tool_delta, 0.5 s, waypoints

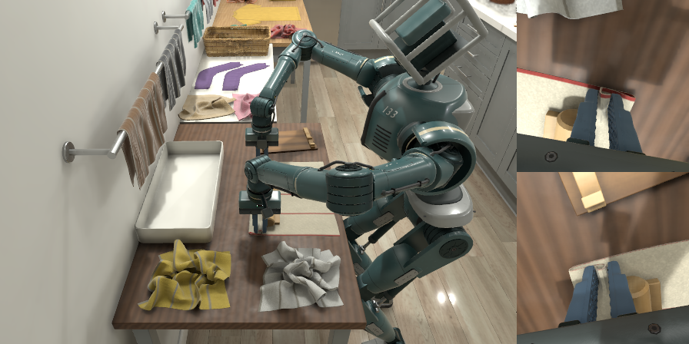R 1 800 1119, -1 100 0, 100 1 -1, 13. L -7 797 784, 0 100 -1, -100 0 1, 13. Base. Camera 819, -1 61 80, 100 2 0

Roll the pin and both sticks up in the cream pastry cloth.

R500506500501500500487 L500494500500500500493 B500500500
